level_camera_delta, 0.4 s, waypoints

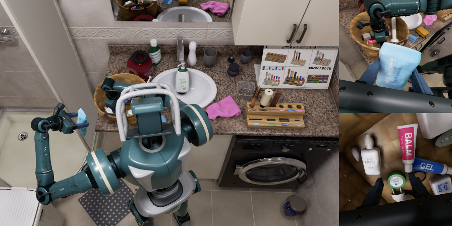R -317 1419 939, 12 99 -9, 50 2 87, 56. L -439 1195 736, 60 62 50, 64 0 -77, 61. Base. Camera 2327, -2 84 54, 100 2 0

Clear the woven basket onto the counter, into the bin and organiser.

R502509499 L500500500500500500498
